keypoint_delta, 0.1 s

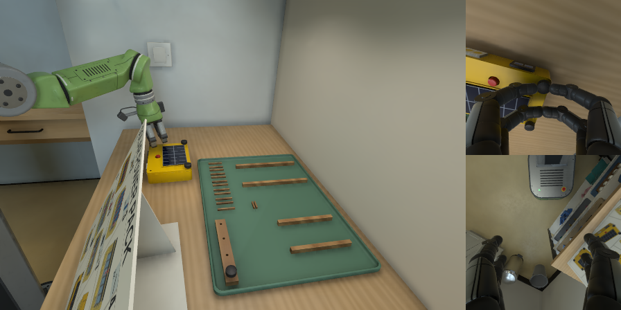R -449 179 54, 0 100 0, 68 0 73, 126, tips 18 -74 147, 18 74 147, -18 74 147, -18 -74 147. L -235 389 757, 13 99 7, -48 0 88, 15, tips 18 15 130, 18 -16 130, -18 -7 126, -18 6 126. Base. Camera 1237, 2 49 87, 100 -5 0

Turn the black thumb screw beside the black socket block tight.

R500500500499499501499500501r500500500 L498502501523499472489499492t500494496i500511495m500502499r500499499 B500500500
